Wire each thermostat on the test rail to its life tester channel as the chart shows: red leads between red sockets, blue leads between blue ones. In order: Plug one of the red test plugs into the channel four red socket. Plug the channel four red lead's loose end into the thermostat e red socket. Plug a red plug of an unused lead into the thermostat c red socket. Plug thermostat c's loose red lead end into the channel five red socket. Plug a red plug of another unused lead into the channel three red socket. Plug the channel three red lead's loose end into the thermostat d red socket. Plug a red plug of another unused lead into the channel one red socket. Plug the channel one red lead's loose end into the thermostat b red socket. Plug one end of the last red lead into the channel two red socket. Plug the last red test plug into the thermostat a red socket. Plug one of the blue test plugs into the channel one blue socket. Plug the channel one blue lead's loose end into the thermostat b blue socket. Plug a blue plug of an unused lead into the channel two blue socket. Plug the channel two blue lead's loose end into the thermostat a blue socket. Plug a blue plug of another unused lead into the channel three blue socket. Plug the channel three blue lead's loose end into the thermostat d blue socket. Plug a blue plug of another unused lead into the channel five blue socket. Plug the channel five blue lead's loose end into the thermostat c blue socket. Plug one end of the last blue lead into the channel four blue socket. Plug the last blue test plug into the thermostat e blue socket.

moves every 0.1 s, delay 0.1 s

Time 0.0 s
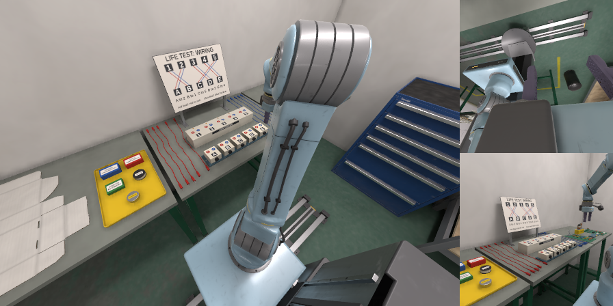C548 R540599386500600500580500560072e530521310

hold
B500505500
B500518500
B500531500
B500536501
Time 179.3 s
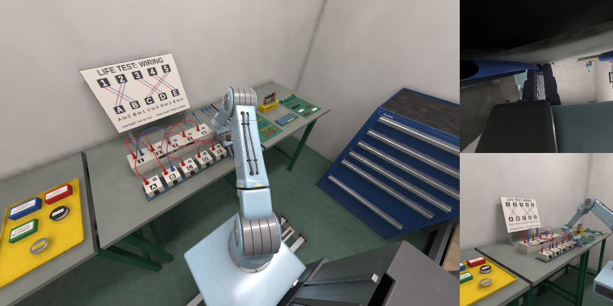C548 R506661392535565432589500546010e511570374

hold
hold
hold
R501488500
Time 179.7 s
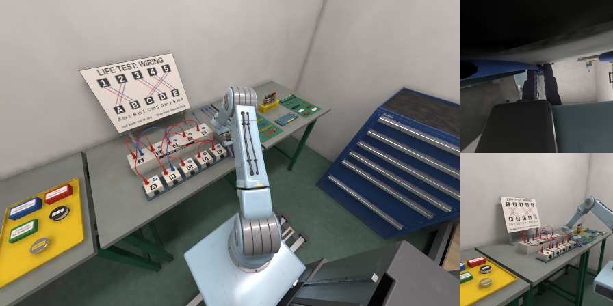C548 R506661392535565432589500546010e511570374

R502474500
R510464499e508477486
R520460499e513474484
R531458498e516472481
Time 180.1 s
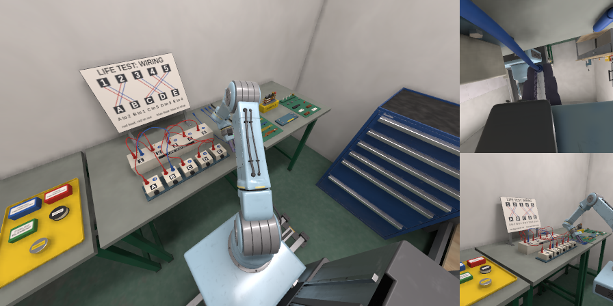C548 R511647391535565432589500546010e514561368

R538457497e518472479
R543457497e519474479
R543458498
R540457501
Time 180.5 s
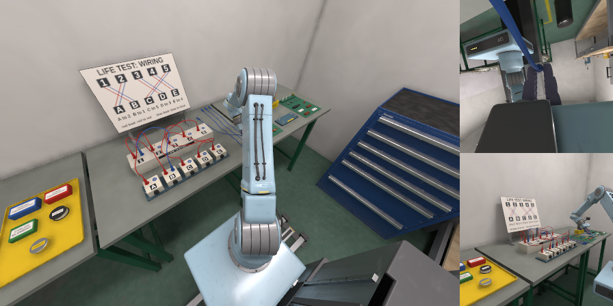C548 R529628390535565432589500546010e522549359

R532456505
R505461515
R475471525
R455484530501499499500
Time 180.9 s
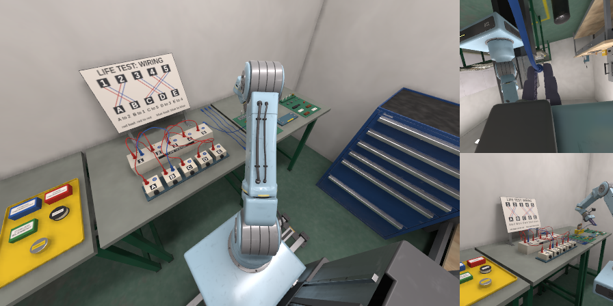C548 R531611397535565433589500546010e520547356

R448493530503500499500
R445497530508500500500
R445498531512499501500e477517512
R445497531516498501500
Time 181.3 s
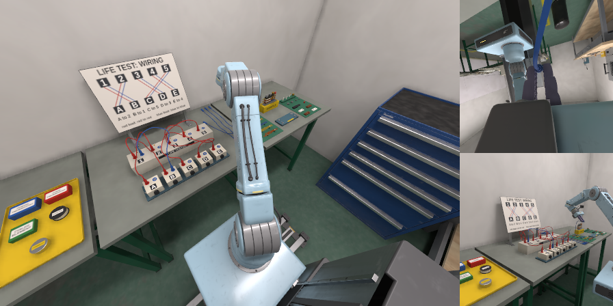C548 R509608410536572441588494546010e508554362

R446499531519498501500
R444499532521497502500
R444498533523495503500
R443498532524493504500
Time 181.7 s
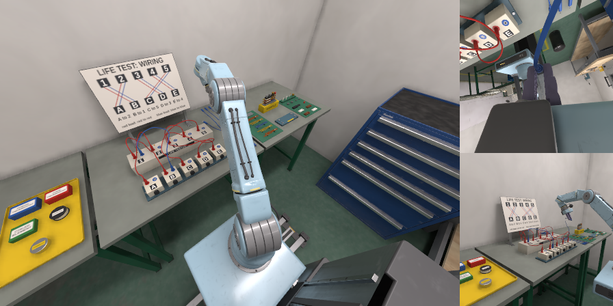C548 R485607424536587467586482547010e497561365

R442497528524493505500
R440497519524492507500
R439496507523491509500e491485484
R442495491521490511500
